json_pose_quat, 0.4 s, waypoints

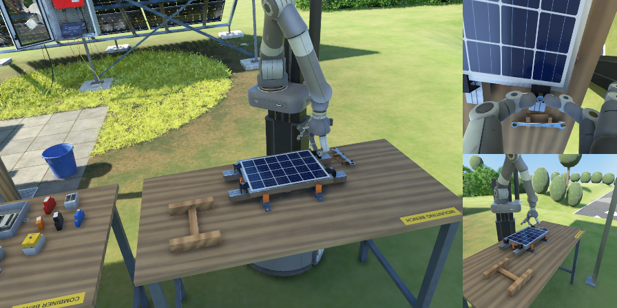R 188 297 84, 0 0 -100, -63 -77 0, 13, tips 0 -19 158, 30 125 157, 0 17 160, -30 125 156. Base. Camera 1420 777 869, -67 -53 -51, -58 81 -9
{"arm": {"position": [0.188, 0.297, 0.084], "rotation": [0.000, 0.942, -0.335, 0.000], "gripper": 0.013, "thumb": [0.000, -0.019, 0.158], "index": [0.030, 0.125, 0.157], "middle": [0.000, 0.017, 0.160], "ring": [-0.030, 0.125, 0.156]}, "base": [0.000, 0.000, 0.000]}

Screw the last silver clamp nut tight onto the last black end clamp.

{"arm": {"position": [0.187, 0.296, 0.084], "rotation": [0.000, 0.984, -0.180, 0.000], "gripper": 0.007, "thumb": [0.000, -0.017, 0.156], "index": [0.030, 0.123, 0.159], "middle": [0.000, 0.011, 0.158], "ring": [-0.030, 0.122, 0.159]}}
